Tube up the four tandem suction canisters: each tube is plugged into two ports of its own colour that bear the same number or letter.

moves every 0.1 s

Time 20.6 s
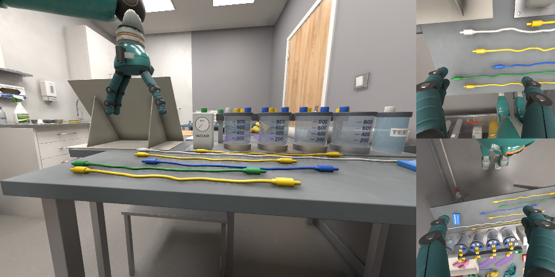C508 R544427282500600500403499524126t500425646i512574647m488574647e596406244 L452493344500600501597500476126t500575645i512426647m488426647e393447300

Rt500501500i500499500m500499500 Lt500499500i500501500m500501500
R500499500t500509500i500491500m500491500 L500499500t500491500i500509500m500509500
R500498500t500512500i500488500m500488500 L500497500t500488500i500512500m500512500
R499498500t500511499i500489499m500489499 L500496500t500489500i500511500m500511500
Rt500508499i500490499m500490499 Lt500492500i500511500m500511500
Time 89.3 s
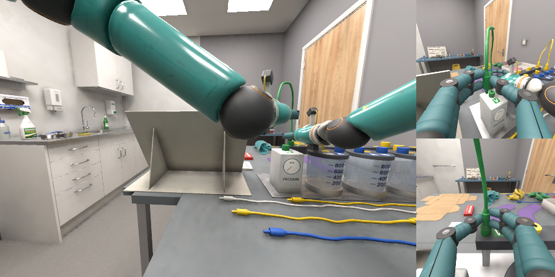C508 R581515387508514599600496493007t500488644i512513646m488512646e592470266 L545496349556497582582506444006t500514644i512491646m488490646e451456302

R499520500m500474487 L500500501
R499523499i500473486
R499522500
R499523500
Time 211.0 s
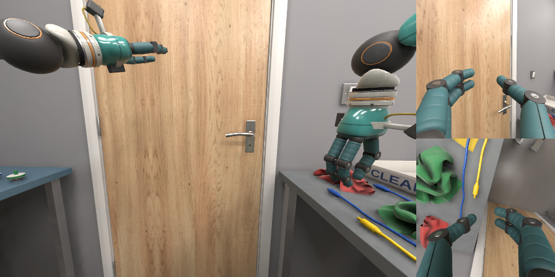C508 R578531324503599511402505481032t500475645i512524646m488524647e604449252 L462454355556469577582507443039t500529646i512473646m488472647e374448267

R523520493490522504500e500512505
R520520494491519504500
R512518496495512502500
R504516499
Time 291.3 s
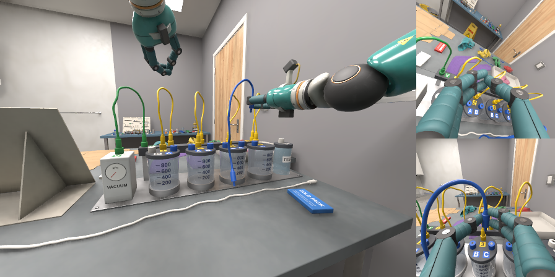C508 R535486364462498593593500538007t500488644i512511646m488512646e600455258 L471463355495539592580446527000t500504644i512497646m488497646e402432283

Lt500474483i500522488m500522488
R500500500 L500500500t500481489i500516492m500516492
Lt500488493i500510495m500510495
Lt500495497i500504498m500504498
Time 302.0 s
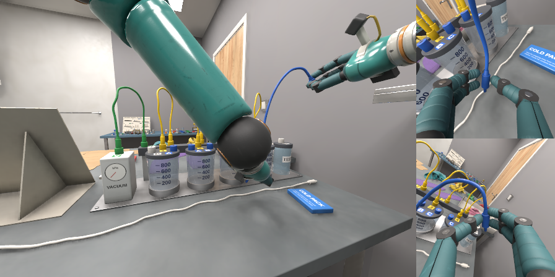C508 R571474349482509598574436519007t500488644i512511646m488512646e609431233 L530538346531551580577535447015t500516644i512483646m488483646e462452298

Lt500498501i500503501m500503501
Lt500496500i500504500m500504500
Lt500495500i500505500m500505500
Lt500498499i500502499m500502499
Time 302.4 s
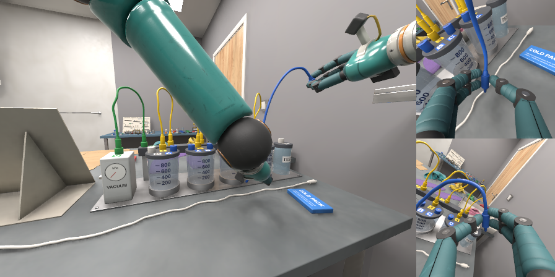C508 R571474349482509598574436519007t500488644i512511646m488512646e609431233 L530537346531551580577535447012t500515646i512486647m488486647e462452298

Lt500488494i500510496m500510496
Lt500477488i500518492m500517492
Lt500472484i500522490m500522490
Li500522490m500521490
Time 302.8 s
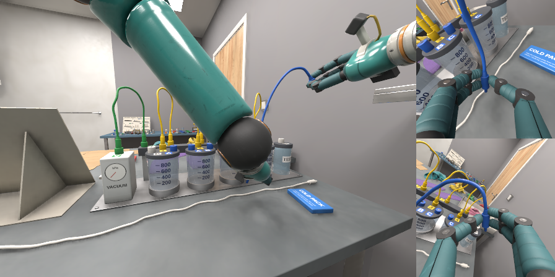C508 R571474349482509598574436519007t500488644i512511646m488512646e609431233 L530537346531551580577535447007t500512645i512488646m488488646e462452298

Lm500521490
hold
hold
hold
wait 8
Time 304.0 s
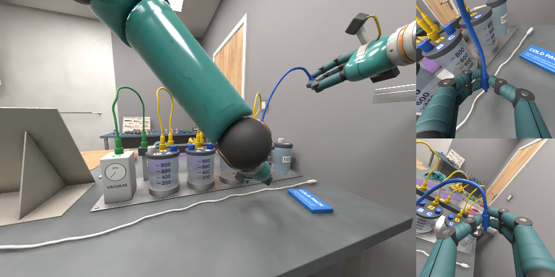C508 R571474349482509598574436519007t500488644i512511646m488512646e609431233 L530537346531551580577535447007t500512644i512488646m488488646e462452298

hold
hold
hold
hold
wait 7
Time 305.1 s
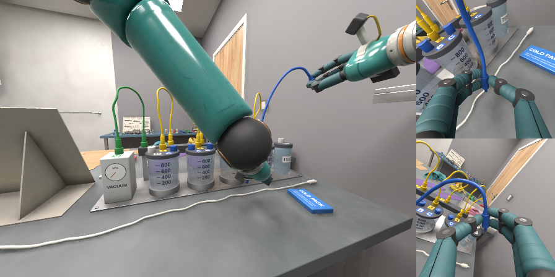C508 R571474349482509598574436519007t500488644i512511646m488512646e609431233 L530537346531551580577535447007t500512644i512488646m488488646e462452298

R498503505500500503500 L498496502500501497500
R494506510499500508500 L497492503500501493500
R489512519498500514500 L494486506499501488500
R484517528498500520500 L491480509499501484500
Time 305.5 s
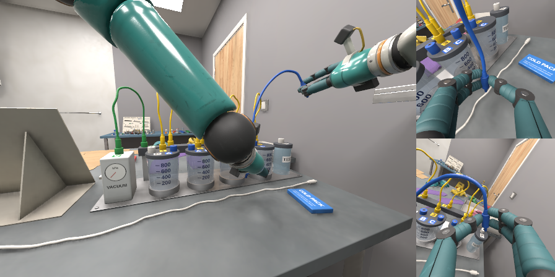C508 R567478355481508598584449521007t500488644i512511646m488512646e608435238 L528532348539546580581525446007t500512644i512488646m488488646e456452299

R479523536497500526500 L488473512499501479500
R475527540496500529500 L487469515500502477500
R473532541496501523500 L485465521504503483500
R472536539498503515500 L484464527507504491500
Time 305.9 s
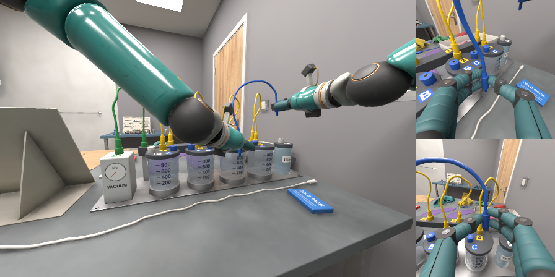C508 R556490373479506598596484522007t500488644i512511646m488512646e602451255 L522518355552531579583504444007t500512644i512488646m488488646e437452301

R470537537499505510500 L487468530509503497500
R470536535500507507500 L488475531510502499500
R479529523500505504500 L490481529510501499500
R490522511500503502500 L492486525509501498500
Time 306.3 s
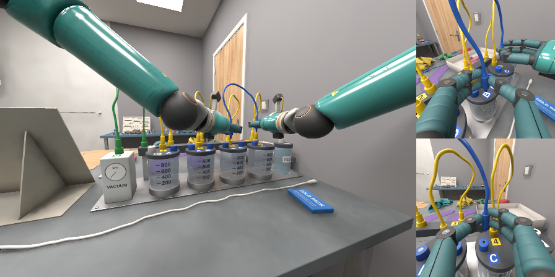C508 R546504385486504599599493515007t500488644i512511646m488512646e587466268 L517507368555519581581510443007t500512644i512488646m488488646e429451301

R498513504 L495490517507501498500
R500508500 L497495510504500499500
R499503500 L499497505
R500501500
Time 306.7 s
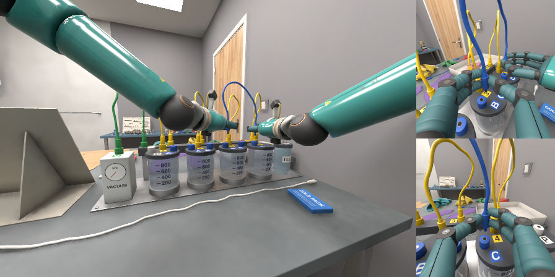C508 R545508385486504599599494514007t500488644i512511646m488512646e584470269 L516505373556514582581512443007t500512644i512488646m488488646e428453301

hold
hold
hold
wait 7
R500501500
